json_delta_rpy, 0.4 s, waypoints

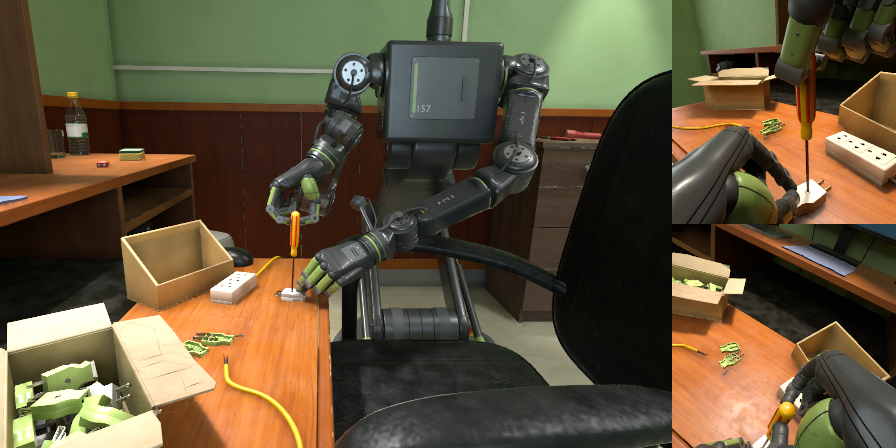R 395 -351 145, 33 1 -94, 21 -98 6, 7, tips 17 28 106, 19 55 107, 7 44 66, -10 42 59, -21 41 53. L 405 -331 28, -14 -67 -73, -80 51 -31, 0, tips 18 -37 120, 19 -49 124, 6 -45 63, -10 -43 56, -22 -42 51. Camera 1155 -299 342, -97 4 -24, 4 100 1

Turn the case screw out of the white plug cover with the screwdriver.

{"right": {"position": {"x": 0.0, "y": -0.8, "z": -4.0}, "rotation": {"roll": 0.0, "pitch": 0.1, "yaw": 0.4}, "grip": 0.05, "thumb": {"thumb_x": -1.0, "thumb_y": 2.0, "thumb_z": -1.1}, "index": {"index_x": 0.0, "index_y": -3.0, "index_z": -1.1}, "middle": {"middle_x": 0.0, "middle_y": 0.0, "middle_z": 1.0}, "ring": {"ring_x": 0.0, "ring_y": 0.0, "ring_z": 1.0}, "little": {"little_x": 0.0, "little_y": 0.0, "little_z": 1.0}}, "left": {"position": {"x": 0.2, "y": 0.0, "z": -2.0}, "rotation": {"roll": 0.0, "pitch": -0.1, "yaw": 0.9}, "thumb": {"thumb_x": -1.8, "thumb_y": 1.4, "thumb_z": 0.2}, "index": {"index_x": 0.5, "index_y": 3.8, "index_z": -0.9}, "middle": {"middle_x": 0.0, "middle_y": 0.5, "middle_z": 0.8}, "ring": {"ring_x": -0.5, "ring_y": 0.3, "ring_z": 0.2}, "little": {"little_x": 0.5, "little_y": 0.1, "little_z": 0.0}}}
